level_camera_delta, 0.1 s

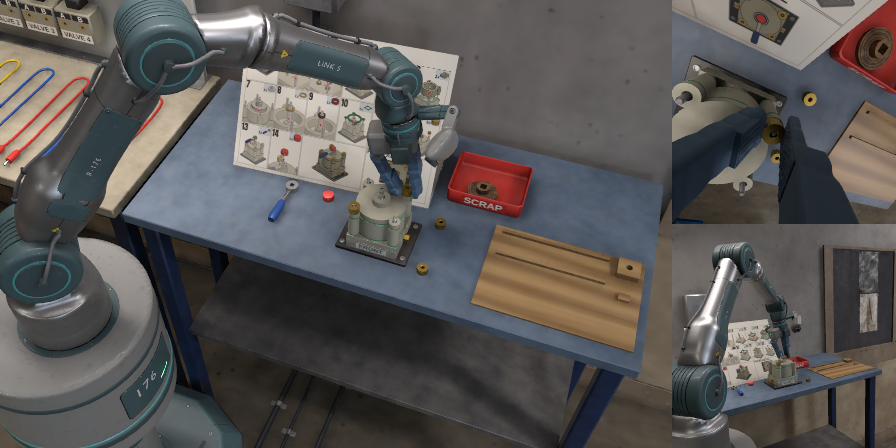R 133 944 931, 20 98 -4, 96 -20 -19, 18. Base. Camera 1055, -1 75 67, 100 1 0

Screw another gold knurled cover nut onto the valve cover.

R500502494499558500482 B500500500
